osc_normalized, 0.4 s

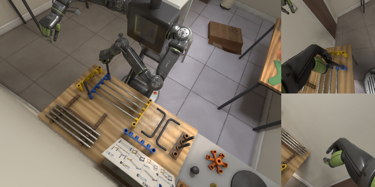R 498 -361 403, 42 0 -91, 89 18 42, 7, tips 15 31 125, 16 63 125, 6 43 74, -10 40 66, -22 39 59. L 327 -142 222, 0 -2 -100, -50 86 -2, 7, tips 15 -34 123, 24 -57 125, 6 -57 125, -10 -43 56, -21 -39 53. Base. Camera 793 339 1037, -43 -17 -89, -55 83 11

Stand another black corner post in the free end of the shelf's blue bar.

[0.000, 0.000, 0.000, 0.000, 0.000, 0.000, 0.86, 0.000, 0.000, 0.000, 0.000, 0.000, 0.000, 0.000, 0.000, 0.000, 0.000, 0.000, 0.000, 0.000, 0.000, 0.000, 0.000, 0.000, 0.000, 0.000, 0.000, 0.000, 0.43, -0.004, 0.117, 0.017, 0.008, -0.108, 0.012, 0.000, -0.100, 0.009, 0.002, 0.008, 0.019, 0.002, -0.001, 0.008, 0.000, 0.000, 0.000]
